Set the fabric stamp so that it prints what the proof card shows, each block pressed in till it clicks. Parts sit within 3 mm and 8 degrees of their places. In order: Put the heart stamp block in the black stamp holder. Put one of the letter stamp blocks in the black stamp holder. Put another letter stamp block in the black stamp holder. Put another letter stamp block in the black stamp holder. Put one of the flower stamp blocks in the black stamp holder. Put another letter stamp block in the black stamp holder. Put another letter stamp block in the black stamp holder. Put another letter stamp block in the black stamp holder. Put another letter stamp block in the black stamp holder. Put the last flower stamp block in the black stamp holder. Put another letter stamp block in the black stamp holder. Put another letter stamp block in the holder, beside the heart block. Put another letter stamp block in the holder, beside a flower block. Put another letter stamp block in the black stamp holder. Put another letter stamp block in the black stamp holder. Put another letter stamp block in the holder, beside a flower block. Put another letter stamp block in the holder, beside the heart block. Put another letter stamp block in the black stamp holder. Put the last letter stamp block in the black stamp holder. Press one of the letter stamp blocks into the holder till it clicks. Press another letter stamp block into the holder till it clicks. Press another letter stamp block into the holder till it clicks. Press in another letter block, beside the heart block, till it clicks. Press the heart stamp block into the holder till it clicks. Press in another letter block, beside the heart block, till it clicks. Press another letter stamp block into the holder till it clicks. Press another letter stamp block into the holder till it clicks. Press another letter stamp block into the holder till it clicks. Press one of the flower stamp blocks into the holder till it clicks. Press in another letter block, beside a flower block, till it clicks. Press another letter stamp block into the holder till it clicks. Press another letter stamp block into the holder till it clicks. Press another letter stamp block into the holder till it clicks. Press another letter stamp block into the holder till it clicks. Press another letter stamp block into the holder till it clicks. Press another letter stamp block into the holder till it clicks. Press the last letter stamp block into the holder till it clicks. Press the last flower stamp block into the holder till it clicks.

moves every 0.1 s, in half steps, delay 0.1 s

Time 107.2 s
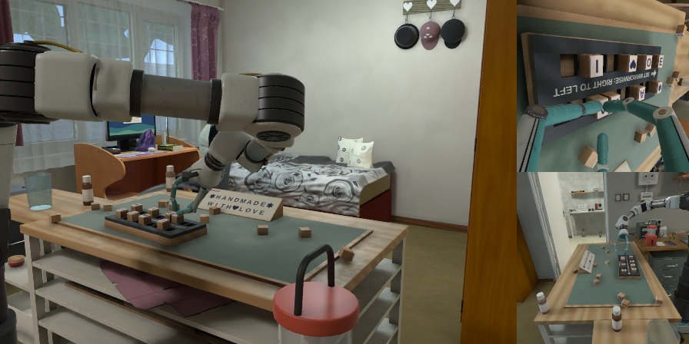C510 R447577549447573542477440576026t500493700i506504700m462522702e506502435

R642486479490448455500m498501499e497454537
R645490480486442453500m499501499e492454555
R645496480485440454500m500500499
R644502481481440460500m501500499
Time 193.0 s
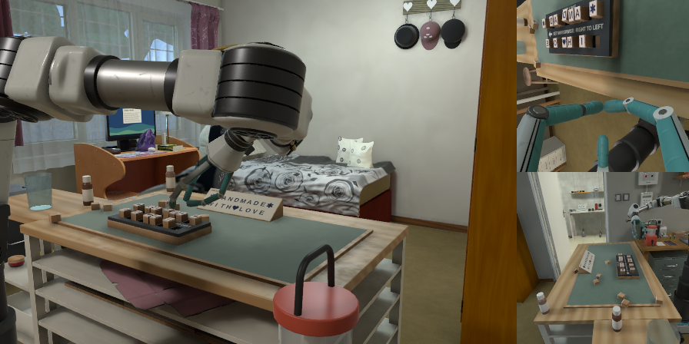C510 R460558499442571539522560423026t500493700i506504700m461523700e499496383

R496452501e495474493
R494454499e495476493
R494464499e494480495
R497476500e494486495
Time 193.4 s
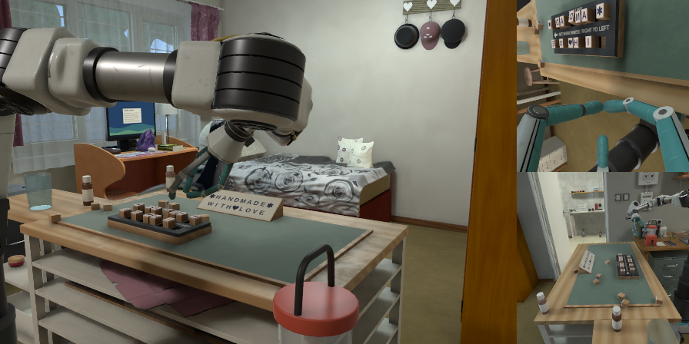C510 R460552499442571539522560423026t500493700i506504700m461523700e499493382

R497486500
hold
hold
hold
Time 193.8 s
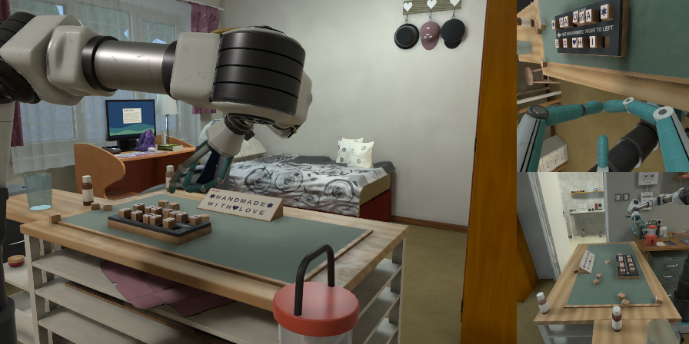C510 R460550499442571539522560423026t500493700i506504700m461523700e499492382

hold
hold
B500501501
B499507510
B496517526
